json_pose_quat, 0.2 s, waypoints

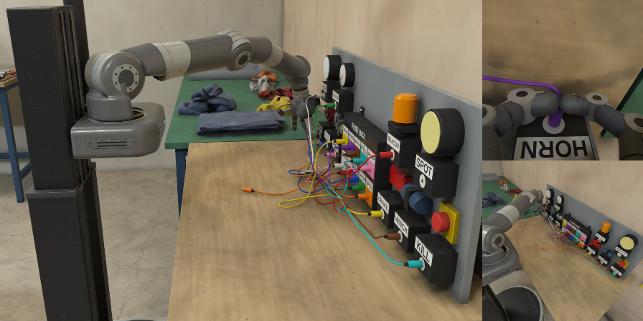R 676 564 43, 24 13 -96, -10 99 11, 0, tips 0 -16 157, 30 114 165, 0 7 158, -30 115 165. Base. Camera 291 -1255 573, 6 95 -32, 100 -7 -1
{"arm": {"position": [0.676, 0.564, 0.043], "rotation": [0.124, -0.044, 0.989, 0.061], "gripper": 0.000, "thumb": [0.000, -0.016, 0.157], "index": [0.030, 0.114, 0.165], "middle": [0.000, 0.007, 0.158], "ring": [-0.030, 0.115, 0.165]}, "base": [0.000, 0.000, 0.000]}

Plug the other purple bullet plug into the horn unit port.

{"arm": {"position": [0.672, 0.564, 0.039], "rotation": [0.123, -0.047, 0.990, 0.060], "thumb": [0.000, -0.010, 0.156], "middle": [0.000, 0.003, 0.157], "ring": [-0.030, 0.115, 0.164]}}
